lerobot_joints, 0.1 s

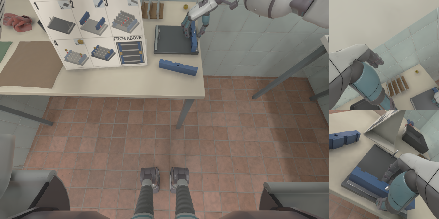R joints 106 38 -95 69 123 -61 -69, 824 -159 43, -2 0 -100, 3 100 0, 43, tips 21 26 153, 30 90 154, 6 90 154. L joints 122 10 -46 67 45 -108 38, 864 0 587, 0 0 -100, -100 0 0, 119, tips 22 14 152, 30 -130 154, 6 -130 154. Torso joints 461. Base. Head 0 69. Camera 182 0 553, 36 0 -93, 0 -100 0
{"right_j1.pos": 106.3, "right_j2.pos": 37.7, "right_j3.pos": -95.1, "right_j4.pos": 69.3, "right_j5.pos": 122.6, "right_j6.pos": -60.9, "right_j7.pos": -68.7, "right_grip.pos": 36, "right_thumb_x.pos": 21.1, "right_thumb_y.pos": 26.3, "right_thumb_z.pos": 152.9, "right_index_x.pos": 29.9, "right_index_y.pos": 89.5, "right_index_z.pos": 154.4, "right_middle_x.pos": 6.3, "right_middle_y.pos": 90.0, "right_middle_z.pos": 154.4, "left_j1.pos": 122.0, "left_j2.pos": 9.6, "left_j3.pos": -45.7, "left_j4.pos": 67.3, "left_j5.pos": 45.4, "left_j6.pos": -108.1, "left_j7.pos": 38.1, "left_grip.pos": 100, "left_thumb_x.pos": 21.5, "left_thumb_y.pos": 13.6, "left_thumb_z.pos": 151.9, "left_index_x.pos": 29.9, "left_index_y.pos": -129.6, "left_index_z.pos": 153.6, "left_middle_x.pos": 5.8, "left_middle_y.pos": -130.1, "left_middle_z.pos": 154.5, "t1.pos": 461.1, "forward.pos": 0.0, "left.pos": 0.0, "turn_left.pos": 0.0, "pan.pos": 0.0, "tilt.pos": 68.8}

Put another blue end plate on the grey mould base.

{"right_j1.pos": 106.8, "right_j2.pos": 37.9, "right_j3.pos": -94.9, "right_j4.pos": 69.7, "right_j5.pos": 122.5, "right_j6.pos": -61.3, "right_j7.pos": -68.2, "right_grip.pos": 36, "right_thumb_x.pos": 21.3, "right_thumb_y.pos": 25.6, "right_thumb_z.pos": 152.5, "right_index_x.pos": 29.9, "right_index_y.pos": 89.3, "right_index_z.pos": 154.5, "right_middle_x.pos": 6.2, "right_middle_y.pos": 89.9, "right_middle_z.pos": 154.5, "left_j1.pos": 122.0, "left_j2.pos": 9.6, "left_j3.pos": -45.6, "left_j4.pos": 67.4, "left_j5.pos": 45.4, "left_j6.pos": -108.1, "left_j7.pos": 38.1, "left_grip.pos": 100, "left_thumb_x.pos": 21.5, "left_thumb_y.pos": 13.6, "left_thumb_z.pos": 151.9, "left_index_x.pos": 29.9, "left_index_y.pos": -129.6, "left_index_z.pos": 153.6, "left_middle_x.pos": 5.8, "left_middle_y.pos": -130.1, "left_middle_z.pos": 154.5, "t1.pos": 461.1, "forward.pos": 0.0, "left.pos": 0.1, "turn_left.pos": 0.0, "pan.pos": 0.0, "tilt.pos": 68.8}
